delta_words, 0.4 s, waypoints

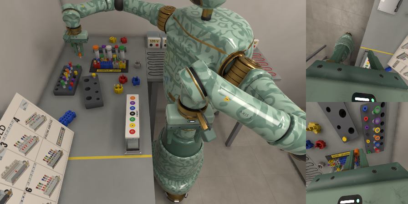R -362 618 946, 0 100 0, -100 0 -7, 15. L 110 478 326, 1 100 0, -100 1 -7, 68. Base. Camera 805, 4 72 70, 100 -5 0

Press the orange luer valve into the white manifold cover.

R right 112 up 2 near 97 tipright 1 close 15 L right 0 B500500500
